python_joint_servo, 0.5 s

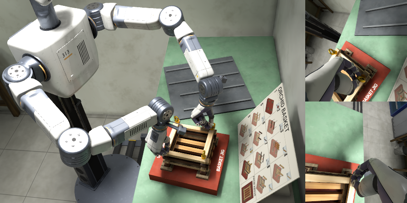R joints 76 22 -92 88 -101 92 -9, 525 -53 174, 6 46 -89, -24 -85 -46, 0, tips 19 45 120, 23 54 123, 6 58 123, -10 41 59, -21 40 54. L joints 91 16 -120 60 -65 72 28, 635 124 172, 45 -13 -88, 88 -11 46, 0, tips 14 -45 121, 23 -62 125, 6 -53 122, -10 -40 59, -21 -40 54. Torso joints 844. Base. Camera 968 -679 1198, -43 57 -70, 86 49 -12
right.servo_j([1.319, 0.379, -1.606, 1.529, -1.766, 1.611, -0.165])
right.gripper.move(0.000)
right.move_thumb(0.019, 0.045, 0.120)
right.move_index(0.023, 0.054, 0.123)
right.move_middle(0.006, 0.058, 0.123)
right.move_ring(-0.010, 0.041, 0.059)
right.move_little(-0.021, 0.040, 0.054)
left.servo_j([1.591, 0.275, -2.089, 1.049, -1.128, 1.252, 0.483])
left.gripper.move(0.000)
left.move_thumb(0.014, -0.045, 0.121)
left.move_index(0.023, -0.062, 0.125)
left.move_middle(0.006, -0.053, 0.122)
left.move_ring(-0.010, -0.040, 0.059)
left.move_little(-0.021, -0.040, 0.054)
torso.move(0.844)
base.move(0.000, 0.000, 0.000)

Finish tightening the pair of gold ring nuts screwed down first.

right.servo_j([1.306, 0.378, -1.588, 1.532, -1.753, 1.612, -0.024])
right.move_thumb(0.016, 0.047, 0.120)
right.move_index(0.022, 0.051, 0.123)
right.move_middle(0.006, 0.052, 0.122)
right.move_ring(-0.010, 0.042, 0.056)
right.move_little(-0.021, 0.041, 0.051)
left.servo_j([1.591, 0.281, -2.085, 1.051, -1.153, 1.271, 0.351])
left.move_thumb(0.016, -0.050, 0.120)
left.move_index(0.022, -0.051, 0.123)
left.move_middle(0.005, -0.050, 0.122)
left.move_ring(-0.010, -0.042, 0.056)
left.move_little(-0.021, -0.041, 0.051)
